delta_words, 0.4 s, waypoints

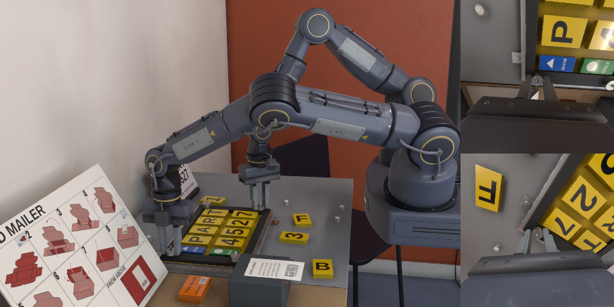R 65 571 1422, 0 100 -1, -91 0 -42, 24. L -163 572 1157, 0 100 0, 97 0 -25, 24. Base. Camera 1413, -1 28 96, 100 4 0

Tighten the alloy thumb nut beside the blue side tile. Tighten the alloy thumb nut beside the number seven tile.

R right 1 down 1 near 1 cw 48 close 24 L down 1 near 1 cw 48 close 24 B500500500
